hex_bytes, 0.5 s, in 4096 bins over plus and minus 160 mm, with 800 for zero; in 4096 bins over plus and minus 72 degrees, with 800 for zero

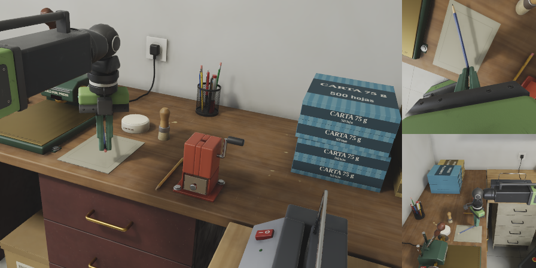R -203 440 843, -1 100 4, 96 0 28, 6. Camera 496, 3 42 91, 100 -8 0

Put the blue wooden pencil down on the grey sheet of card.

7EF7FD99D800800800FFF
